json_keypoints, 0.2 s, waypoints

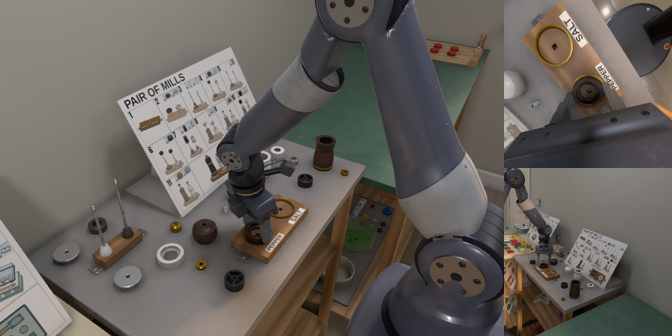R 431 -46 42, -6 -17 -98, -94 33 0, 55. Base. Camera 95 489 648, 45 -68 -58, -83 -55 1
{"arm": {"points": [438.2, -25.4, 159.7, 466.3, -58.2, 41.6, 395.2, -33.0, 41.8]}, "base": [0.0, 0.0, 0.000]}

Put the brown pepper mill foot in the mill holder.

{"arm": {"points": [437.8, -26.0, 159.3, 470.8, -59.8, 40.9, 389.8, -31.4, 41.4]}, "base": [-0.2, 0.0, 0.000]}
